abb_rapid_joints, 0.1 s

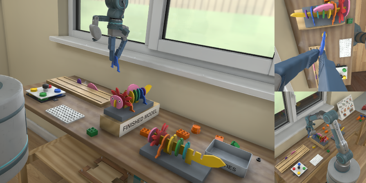R joints 1 30 100 0 49 -74, 584 -6 256, 1 1 -100, -96 29 0, 5. Torso joints 202. Base. Camera -80 -763 481, 70 62 -35, 69 -72 10
MoveAbsJ [0.8,30.2,100.3,0.5,49.1,-74.0], vmax, fine, tool0;
g_MoveTo 4.7;
Set_torso [202.2];
Set_base [0.0,0.0,0.0];

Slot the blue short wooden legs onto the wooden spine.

MoveAbsJ [6.1,28.6,99.8,-0.1,51.3,-72.3], vmax, fine, tool0;
g_MoveTo 0.0;
Set_base [0.2,0.0,0.0];
